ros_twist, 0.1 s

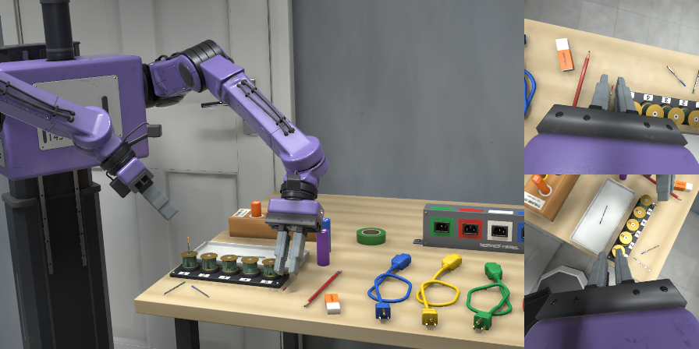R 475 22 901, 33 53 -78, 93 -33 17, 16. L 708 127 824, 31 -48 -82, -83 -55 0, 16. Camera 1689 -613 1298, -79 56 -24, 59 81 -4

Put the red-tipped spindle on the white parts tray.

right_twist: {linear: {x: -0.008, y: -0.003, z: -0.003}, angular: {x: 0.08, y: 0.19, z: -0.31}}
right_gripper: {position: 0.016}
left_twist: {linear: {x: 0.000, y: 0.000, z: 0.000}, angular: {x: 0.00, y: 0.00, z: 0.00}}
left_gripper: {position: 0.016}
